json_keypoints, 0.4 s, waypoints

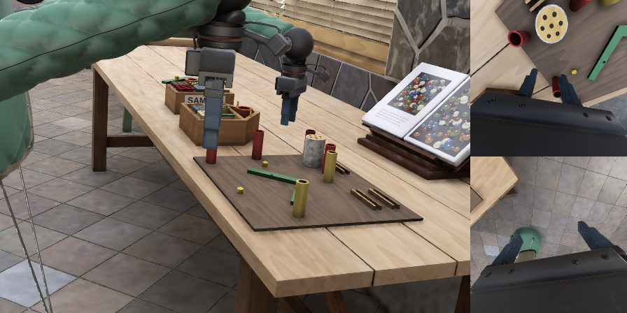R 639 -540 1075, 0 0 -100, 0 -100 0, 110. L 825 251 909, 0 1 -100, -42 -91 -1, 44. Camera 662 -1408 1310, 2 95 -30, 100 1 9
{"right": {"points": [639.0, -540.3, 1195.4, 638.7, -475.4, 1075.4, 638.7, -605.4, 1075.5]}, "left": {"points": [825.1, 250.7, 1029.4, 811.6, 222.6, 909.2, 838.5, 280.2, 909.5]}}

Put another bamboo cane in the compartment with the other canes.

{"right": {"points": [639.4, -540.4, 1195.6, 639.2, -475.6, 1075.5, 639.2, -605.6, 1075.7]}, "left": {"points": [920.0, 117.9, 1029.0, 906.9, 89.7, 908.8, 933.9, 147.3, 909.2]}}
